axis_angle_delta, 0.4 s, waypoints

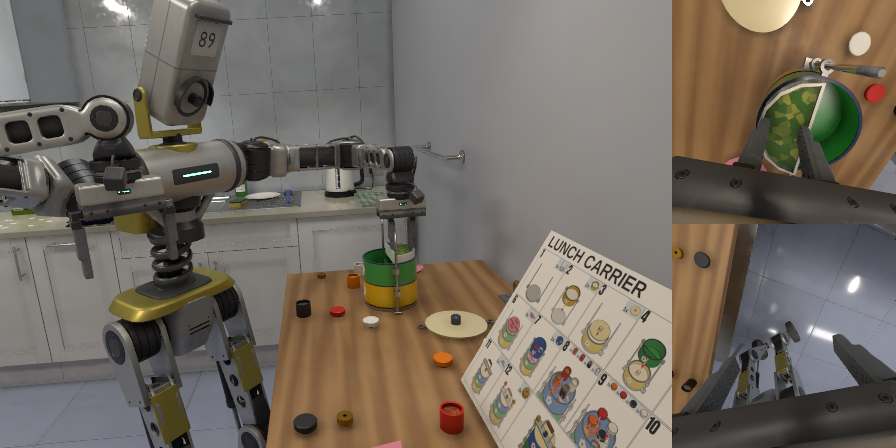R 310 -280 277, 0 0 -100, -29 -96 0, 110. L 411 349 145, 0 0 -100, -73 -68 0, 33. Base. Camera 976 -631 481, -60 77 -24, 80 60 -6

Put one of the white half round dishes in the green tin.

left position: 0.0 0.0 -3.2; gripper: 4.1
base: 0.0 0.0 0.0
